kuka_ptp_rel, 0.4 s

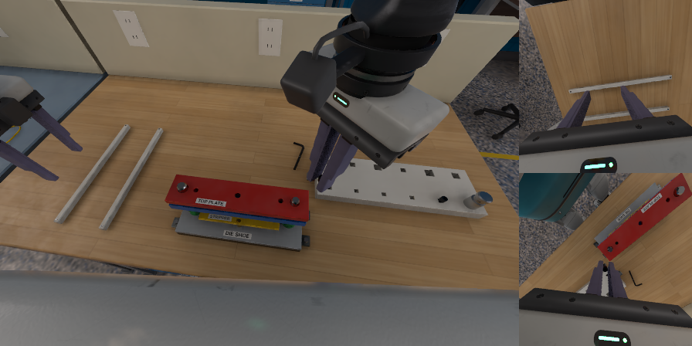R joints 115 31 -89 122 116 -91 -33, 311 -86 186, 0 -1 -100, 82 57 -1, 12. L joints 119 81 -117 102 -85 91 -76, 400 461 88, 0 0 -100, 99 -10 0, 73. Torso joints 342. Camera 141 3 449, 56 2 -83, 4 -100 0

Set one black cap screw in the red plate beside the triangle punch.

R: PTP_REL {A1 -1.25, A2 -10.68, A3 0.04, A4 -3.55, A5 -1.43, A6 2.91, A7 -1.88}
R: GRIP(0.0)
L: PTP_REL {A1 0.06, A2 -0.01, A3 0.05, A4 -0.01, A5 0.03, A6 0.11, A7 0.00}
